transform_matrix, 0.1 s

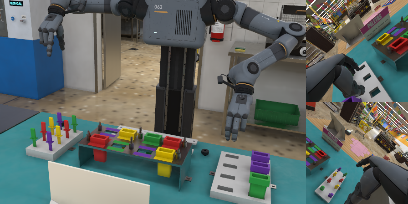R 462 -392 370, 0 0 -100, 100 0 0, 71, tips 17 -13 122, 29 105 124, 6 44 75, -13 40 67. L 535 302 162, 1 1 -100, -100 9 -1, 45, tips 17 -16 124, 26 -78 124, 6 -78 124, -13 -40 67. Base. Camera 1538 260 622, -91 -22 -35, -25 97 4
right matrix: 0.000 1.000 0.000 0.462 1.000 0.000 0.001 -0.392 0.001 0.000 -1.000 0.370; gripper: 0.071; thumb: 0.017 -0.013 0.122; index: 0.029 0.105 0.124; middle: 0.006 0.044 0.075; ring: -0.013 0.040 0.067
left matrix: -0.088 -0.996 0.009 0.535 -0.996 0.089 0.007 0.302 -0.008 -0.008 -1.000 0.162; gripper: 0.045; thumb: 0.017 -0.016 0.124; index: 0.026 -0.078 0.124; middle: 0.006 -0.078 0.124; ring: -0.013 -0.040 0.067
base: 0.000 0.000 0.000

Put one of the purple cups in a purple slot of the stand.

right matrix: 0.000 1.000 0.000 0.463 1.000 0.000 0.000 -0.392 0.000 0.000 -1.000 0.370; index: 0.029 0.105 0.123; middle: 0.006 0.044 0.076; ring: -0.013 0.040 0.066
left matrix: -0.085 -0.996 0.005 0.532 -0.996 0.085 0.010 0.354 -0.010 -0.004 -1.000 0.154; index: 0.027 -0.078 0.124; ring: -0.013 -0.040 0.066
